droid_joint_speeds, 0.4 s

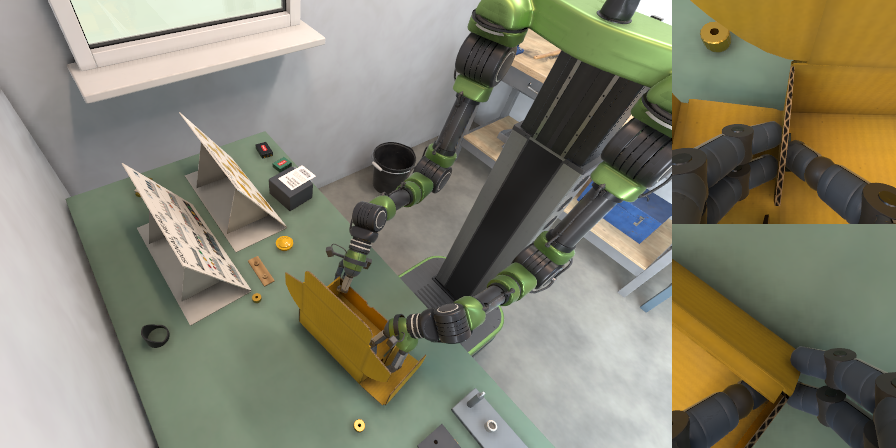R joints -12 6 99 21 -59 135, 600 -90 846, 29 -4 -96, -64 -75 -16, 4, tips 0 -11 142, 12 13 144, -12 7 143. L joints -2 8 92 41 -63 75, 664 154 849, 65 6 -76, 9 -100 0, 0, tips 0 7 145, 12 -9 147, -12 -10 146. Torso joints 620. Base. Camera 1017 339 1829, -42 -49 -76, -81 58 8

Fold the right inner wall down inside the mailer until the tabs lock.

[0.00, -0.01, 0.01, 0.00, 0.00, 0.00, 1.00, 0.000, 0.007, -0.006, 0.000, -0.009, -0.004, 0.000, -0.011, -0.003, 0.00, -0.02, 0.21, -0.06, -0.15, 0.14, 0.85, 0.000, 0.034, 0.002, 0.000, -0.025, 0.000, 0.000, -0.022, 0.000, 0.001, 0.000, 0.000, 0.000]
